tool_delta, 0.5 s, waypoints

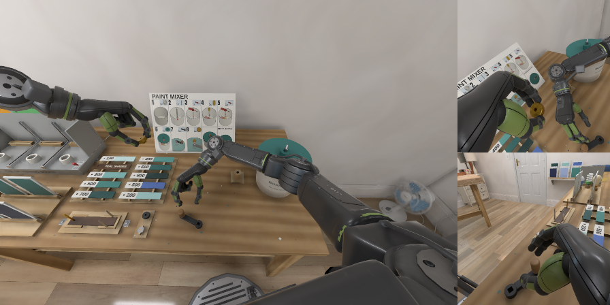R -140 523 271, -1 71 -70, -97 -18 -17, 40, tips 15 19 124, 23 75 126, 6 75 125, -10 40 66, -22 39 60. L -241 284 333, 39 92 -10, -53 13 -84, 21, tips 15 -29 124, 24 -65 125, 7 -66 125, -10 -43 56, -22 -42 51. Base. Camera 620, 0 72 70, 100 0 0

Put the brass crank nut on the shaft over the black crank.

R497499503500499500500t500499500i500500500m500500500r499500500l500499499 L502499501499500500485t500491498i499505499m500506498r500500500l501501501 B500500500
